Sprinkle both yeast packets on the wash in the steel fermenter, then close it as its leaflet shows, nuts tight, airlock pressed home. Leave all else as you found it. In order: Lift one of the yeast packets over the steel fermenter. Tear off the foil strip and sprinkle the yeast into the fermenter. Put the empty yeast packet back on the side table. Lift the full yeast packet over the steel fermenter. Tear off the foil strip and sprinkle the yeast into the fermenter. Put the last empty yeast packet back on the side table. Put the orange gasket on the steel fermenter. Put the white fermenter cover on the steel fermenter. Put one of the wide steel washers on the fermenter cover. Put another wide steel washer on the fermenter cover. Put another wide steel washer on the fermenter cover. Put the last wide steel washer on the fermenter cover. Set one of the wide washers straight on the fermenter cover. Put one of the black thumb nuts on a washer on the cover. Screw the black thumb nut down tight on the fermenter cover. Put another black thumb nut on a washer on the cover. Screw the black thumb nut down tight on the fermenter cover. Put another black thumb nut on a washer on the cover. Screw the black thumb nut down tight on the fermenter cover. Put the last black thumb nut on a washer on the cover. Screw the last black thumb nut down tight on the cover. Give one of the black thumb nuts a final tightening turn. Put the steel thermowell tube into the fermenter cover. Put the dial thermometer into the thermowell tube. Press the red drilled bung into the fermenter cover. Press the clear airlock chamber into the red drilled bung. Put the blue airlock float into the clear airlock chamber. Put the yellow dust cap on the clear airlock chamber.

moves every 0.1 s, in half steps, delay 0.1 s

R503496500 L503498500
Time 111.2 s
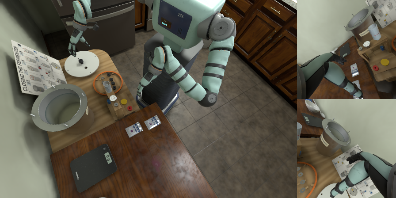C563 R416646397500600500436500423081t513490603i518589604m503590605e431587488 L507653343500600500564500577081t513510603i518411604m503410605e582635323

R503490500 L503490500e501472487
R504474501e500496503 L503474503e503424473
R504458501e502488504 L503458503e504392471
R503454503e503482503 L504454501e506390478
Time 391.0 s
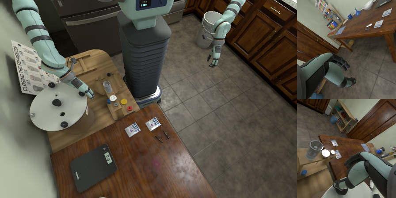C563 R436655330500600501582500443048t518506605i518567605m503567605e390575398 L612660399500600500487500599033t513483604i517439605m503438605e640580479

R486496477t495508500
R475498483t493505500
R466500493t491500500
R465500509t489495500
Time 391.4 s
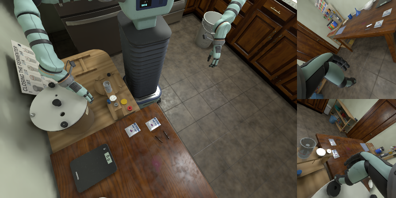C563 R434655326501600501582500443036t522518604i518567605m503567605e390577397 L613660399500600500487500599033t513483604i517439605m503438605e640580479

R470502521t488490501
R479502532t491484502
R492502539t496481502
R509500535t503481502
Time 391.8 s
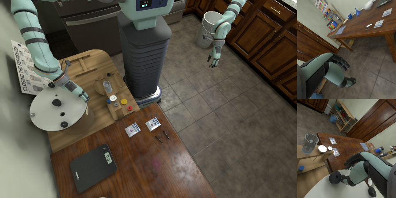C563 R429655329500600500582500443034t502520603i518567605m503567605e389573401 L612660398500600500487500599033t513483604i517439605m503438605e640580479

R523498526t509487501
R529496510t510494501
R531496496t508500500
R523498483t505506500
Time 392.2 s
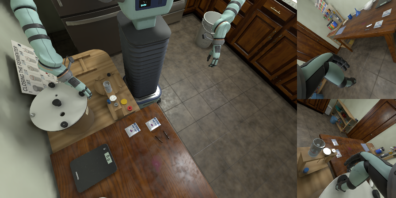C563 R433655333500600500583500444051t509503604i518567605m503567605e389573401 L612660399500600500487500599033t513483604i517439605m503438605e640580479

R511498475t502509500
R497498473t499512500
R486498474t495512500
R475498480t492511500
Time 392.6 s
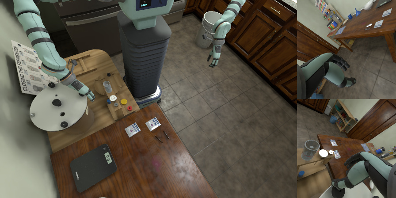C563 R436655328500600501582500443045t524509604i518567605m503567605e390577397 L612660399500600500487500599033t513483604i517439605m503438605e640580479

R466500491t490504500
R465502506t488498500
R469500520t488492501
R479500532t491487501
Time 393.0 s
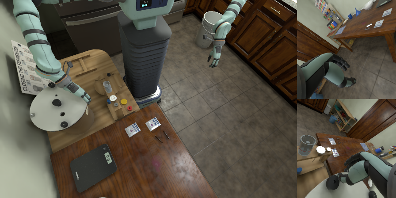C563 R432655326500600501582500443029t515525603i518567605m503567605e389577398 L613660399500600500487500599033t513483604i517439605m503438605e640580479

R494500537t496484502
R510500533t502484502
R524498527t508488502
R530498511t512494501
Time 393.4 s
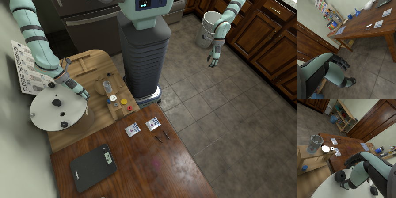C563 R430656332500600500582500443046t501508603i518567605m503567605e388573401 L612660399500600500487500599033t513483604i517439605m503438605e640580479

R531498496t512500501
R523496483t510504501
R514496475t506509501
R500498473t502511500
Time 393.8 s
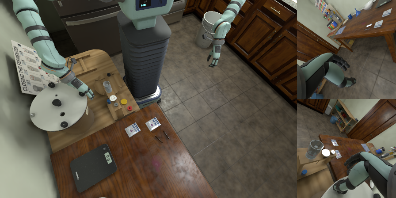C563 R435656331500600501582500443054t515500604i518567605m503567605e389575399 L612660399500600500487500599033t513483604i517439605m503438605e640580479

R486496474t497513500
R476498481t491512500
R468498490
R463500505t486500500
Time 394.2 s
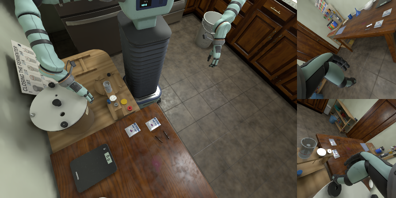C563 R435655327501600501582500443038t526516604i518567605m503567605e390578397 L613660399500600500487500599033t513483604i517439605m503438605e640580479

R467500519t488494501
R478500531t489487501
R488500537t493481502
R488500537t499477503
